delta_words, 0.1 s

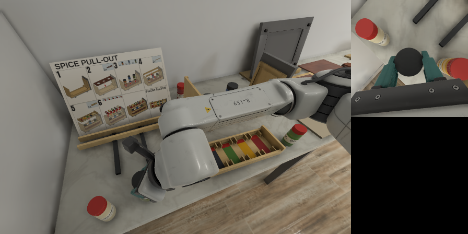R -90 401 143, -50 86 15, 29 0 96, 49. Base. Head -20 46. Camera 501, 0 72 69, 100 0 0

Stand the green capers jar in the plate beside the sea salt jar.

R left 1 up 10 away 1 close 10 B500500500 E500500
